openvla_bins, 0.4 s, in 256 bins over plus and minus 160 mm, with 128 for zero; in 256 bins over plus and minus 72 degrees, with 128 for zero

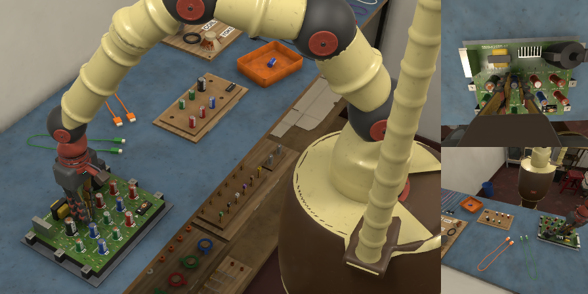R -316 152 1503, -1 72 69, 54 -58 61, 16. Camera 1961, 1 -73 -69

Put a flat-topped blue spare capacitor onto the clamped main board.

129 128 127 128 128 128 53
